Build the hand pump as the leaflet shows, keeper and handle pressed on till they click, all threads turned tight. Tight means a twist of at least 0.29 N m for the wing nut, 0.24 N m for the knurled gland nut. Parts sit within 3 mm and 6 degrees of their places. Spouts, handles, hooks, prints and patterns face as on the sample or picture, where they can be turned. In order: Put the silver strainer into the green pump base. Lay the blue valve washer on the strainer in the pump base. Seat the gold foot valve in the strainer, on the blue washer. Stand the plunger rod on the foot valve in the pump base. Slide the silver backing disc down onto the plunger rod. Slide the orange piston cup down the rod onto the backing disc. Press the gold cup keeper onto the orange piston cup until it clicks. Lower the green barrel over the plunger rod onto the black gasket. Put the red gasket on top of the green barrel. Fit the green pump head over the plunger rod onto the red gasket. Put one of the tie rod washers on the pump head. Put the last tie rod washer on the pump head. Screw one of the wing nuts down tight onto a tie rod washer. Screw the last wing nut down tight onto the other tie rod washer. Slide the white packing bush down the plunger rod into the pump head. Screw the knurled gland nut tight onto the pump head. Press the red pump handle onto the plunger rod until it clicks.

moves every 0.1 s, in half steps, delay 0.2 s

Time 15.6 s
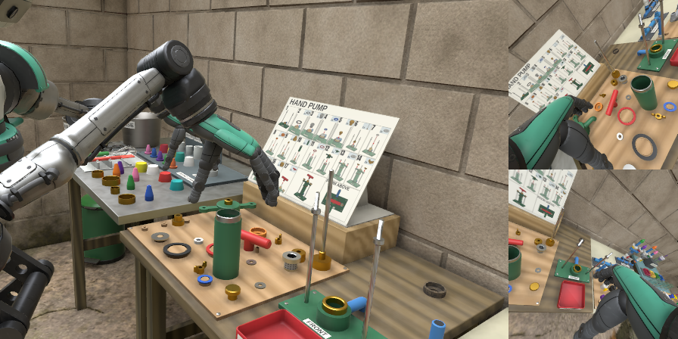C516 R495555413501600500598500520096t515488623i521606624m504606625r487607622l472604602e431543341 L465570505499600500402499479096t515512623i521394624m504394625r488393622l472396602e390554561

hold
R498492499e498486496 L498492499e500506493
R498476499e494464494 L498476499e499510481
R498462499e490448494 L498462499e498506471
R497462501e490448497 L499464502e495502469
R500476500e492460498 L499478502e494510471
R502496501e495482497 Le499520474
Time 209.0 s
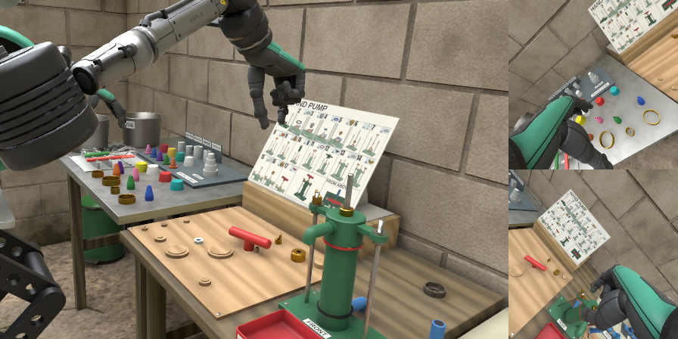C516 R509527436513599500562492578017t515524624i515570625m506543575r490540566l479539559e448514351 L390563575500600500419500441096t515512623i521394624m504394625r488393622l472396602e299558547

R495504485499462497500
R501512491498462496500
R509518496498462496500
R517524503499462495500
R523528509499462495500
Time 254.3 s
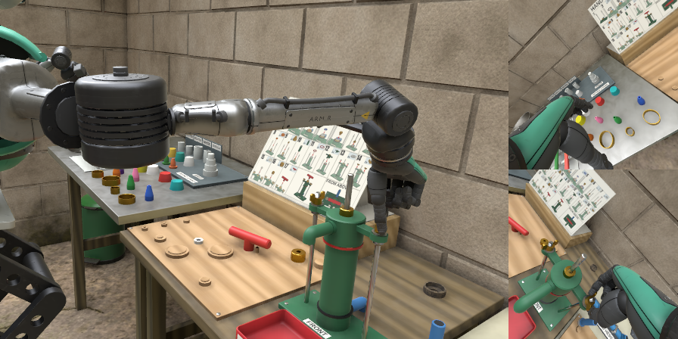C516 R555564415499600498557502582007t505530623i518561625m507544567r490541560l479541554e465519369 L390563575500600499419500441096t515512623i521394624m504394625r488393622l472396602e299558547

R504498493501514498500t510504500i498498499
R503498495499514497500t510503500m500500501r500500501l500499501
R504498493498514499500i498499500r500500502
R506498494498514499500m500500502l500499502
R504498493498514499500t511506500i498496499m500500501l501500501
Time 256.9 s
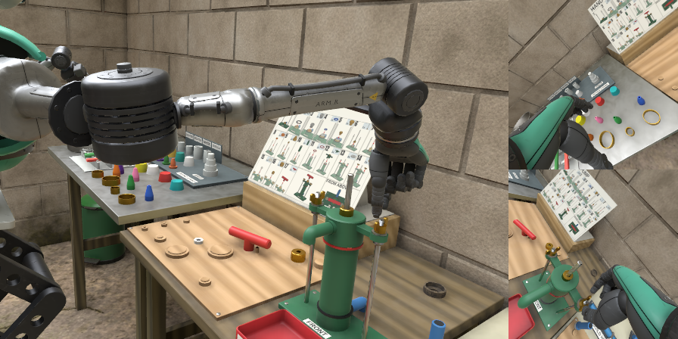C516 R555557415500600498549502587015t516526624i515568625m506544574r490540566l478539559e467518371 L390563575500600500419500441096t515512623i521394624m504394625r488393622l472396602e299558547

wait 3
R500500500
hold
R499500502
hold
Rt500499501i500502501
Rt499491502i499511502
Rt499478502i499524502
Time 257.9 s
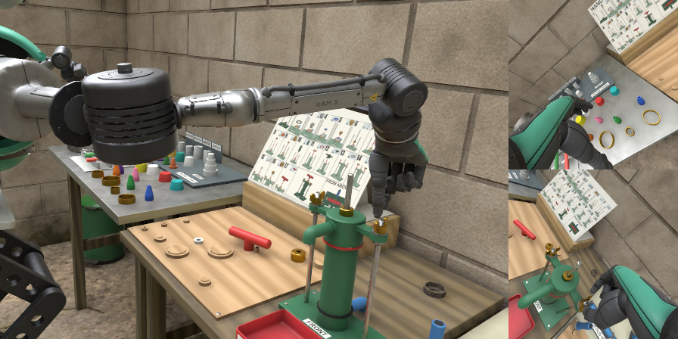C516 R555557416500600498549502587014t515526624i515568625m506544574r490540566l478539559e467518372 L390563575500600500419500441096t515512623i521394624m504394625r488393622l472396602e299558547

Rt500468499i500530498
Rt501472497i501524496
hold
Rt500493498
hold
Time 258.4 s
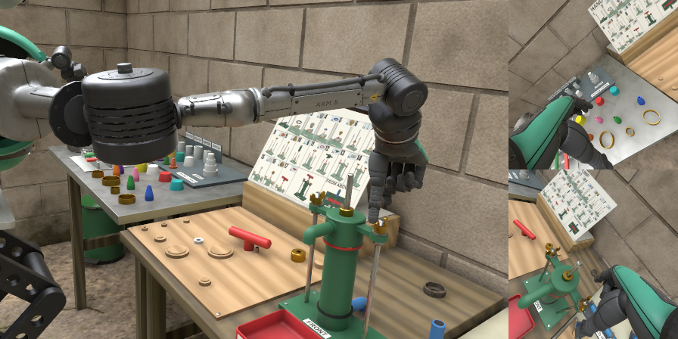C516 R555557416500600498549502587065t515492624i515601625m506544574r490540566l478539559e467518371 L390563575500600500419500441096t515512623i521394624m504394625r488393622l472396602e299558547

hold
R490486510t500505501i500494501
R478472526t500511501i500489501
R463460541t500513501i500488501
R448460553500498500500t500511498i500487493
R437472565499496502500t500510493i500487487
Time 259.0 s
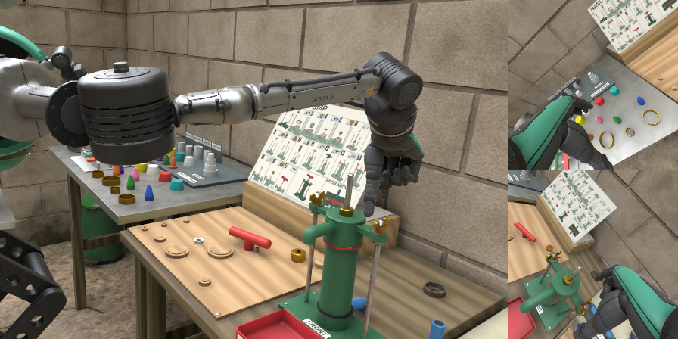C516 R553554418500600498549502587062t515494624i515598625m506544574r490540566l478539559e466518370 L390563575500600500419500441096t515512623i521394624m504394625r488393622l472396602e299558547

R431490571500494504500t500512485i501488484
R427508573503486506500t500510485i501490489
R427518573504480509500t501510489i501491495e499500497
R430522573503476511500t501504496i501498499e507498508
R431526571504474514500t500503499i500497500e513500517
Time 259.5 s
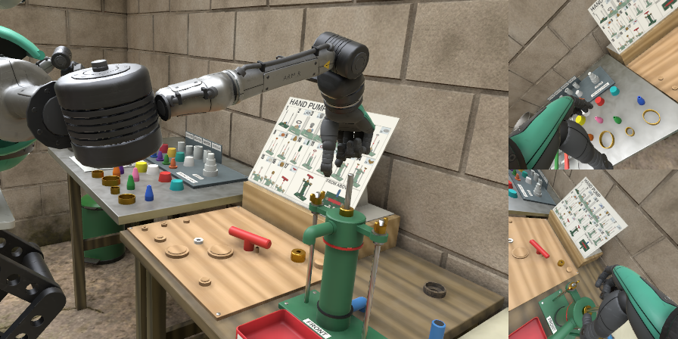C516 R536549436498600498544503590031t516514611i516576609m506544574r490540566l478539559e463518366 L390563575500600500419500441096t515512623i521394624m504394625r488393622l472396602e299558547

R433532572504470514500t500503500i500499500
R436538574505468515500t500503499i500496499m500500499
R440544572505470515500t500501499i500499500m500500501
R445550570504470514500i500498500m500500501
R448556569504470514500t501505499i501495499m500500498r500501498l501500499
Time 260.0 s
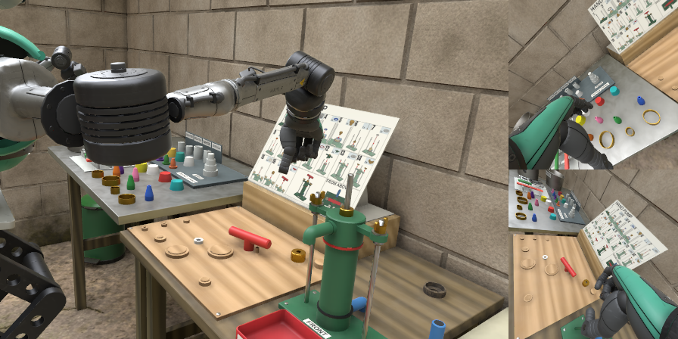C516 R517557456487599499519503598021t516521607i517571607m506544574r490540566l478539559e466518370 L390563575500600500419500441096t515512623i521394624m504394625r488393622l472396602e299558547

R448560569504474514500t501501500i500499500m500500499r500501500l501500500e523516548
R447562567503476511500t501501500i500502500r500500501e520516549
R449564563504480509500m500500501
R448566562503486506500m500500501
R446566561
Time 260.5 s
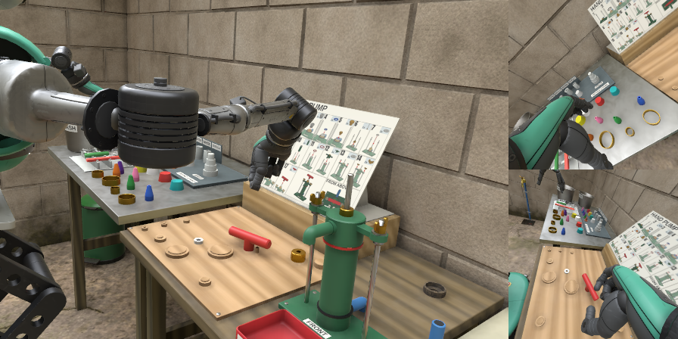C516 R502573475475597496492501600018t517523606i517569607m506544573r490541566l479539559e472523383 L390563575500600500419500441096t515512623i521394624m504394625r488393622l472396602e299558547

R446566561502498501500
R448566562e508520542
R449568560500500500500
R448566558
R448568558
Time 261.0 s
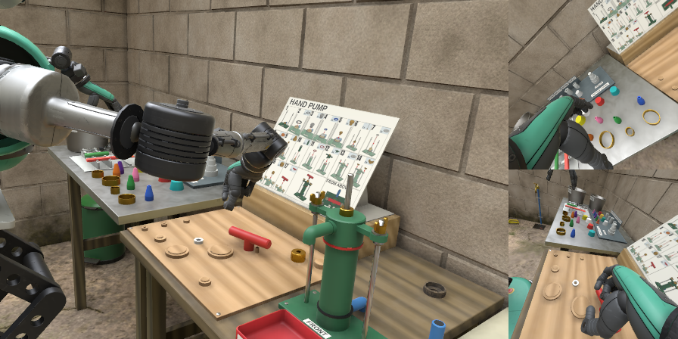C516 R487591492472596496485500599019t517523606i517570607m506544574r490540566l479539559e475530395 L390563575500600500419500441096t515512623i521394624m504394625r488393622l472396602e299558547

R451570557
R458570548
R468564535
R483552518e493520524
R495538504
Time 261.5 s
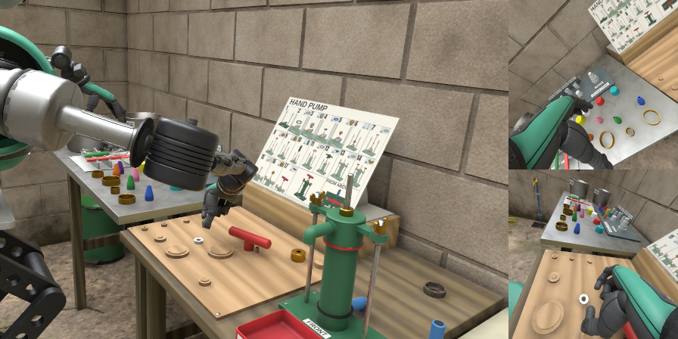C516 R474610507472596495484500599019t517523606i517570607m506544574r490540566l479539559e475539409 L390563575500600500419500441096t515512623i521394624m504394625r488393622l472396602e299558547

R500518500
hold
R500498500
hold
R500502500
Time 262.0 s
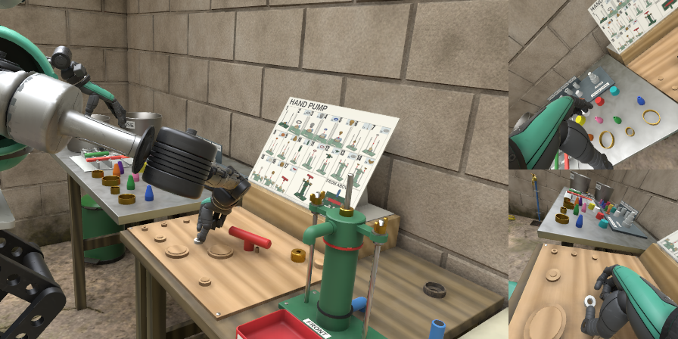C516 R472619510472596496485500599019t517523606i517570607m506544574r490540566l479539559e474543412 L390563575500600500419500441096t515512623i521394624m504394625r488393622l472396602e299558547

R500512500
R500522500499500502500
R500524500
R500520500
hold
R498504499
